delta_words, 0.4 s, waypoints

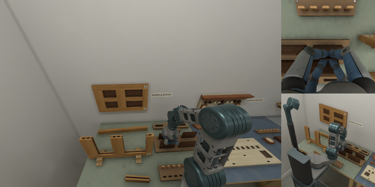R 209 674 418, 0 100 0, -75 0 67, 8, tips 0 -13 155, 13 0 156, 0 14 156, -14 0 156. Base. Camera 785, 0 52 86, 100 0 0

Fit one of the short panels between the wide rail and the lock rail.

R left 13 up 83 away 2 tipaway 0 close 8t500535472i452500450m500452452r550500449 B500500500
